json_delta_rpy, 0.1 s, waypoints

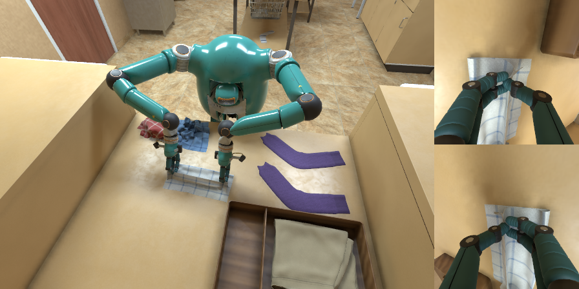R 523 -173 38, 43 0 -90, -90 0 -43, 0, tips 0 -4 142, 12 7 144, -12 6 145. L 527 59 37, 43 0 -90, 90 0 43, 0, tips 0 3 142, 12 -5 146, -12 -3 144. Base. Camera 1015 179 878, -62 -17 -77, -21 98 -5

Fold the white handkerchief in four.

{"right": {"position": {"x": -21.0, "y": -0.5, "z": 21.6}, "rotation": {"roll": 0.1, "pitch": -3.1, "yaw": 0.0}, "thumb": {"thumb_x": 0.0, "thumb_y": 13.7, "thumb_z": -8.1}, "index": {"index_x": 0.0, "index_y": -13.0, "index_z": -6.3}, "middle": {"middle_x": 0.0, "middle_y": -12.9, "middle_z": -6.3}}, "left": {"position": {"x": -19.8, "y": -0.1, "z": 21.7}, "rotation": {"roll": 0.0, "pitch": -3.1, "yaw": -0.1}, "thumb": {"thumb_x": 0.0, "thumb_y": -15.0, "thumb_z": -8.9}, "index": {"index_x": 0.0, "index_y": 14.8, "index_z": -7.6}, "middle": {"middle_x": 0.0, "middle_y": 12.2, "middle_z": -6.1}}, "base": {"forward": 0.2, "left": -0.1, "turn_left": 0.0}}
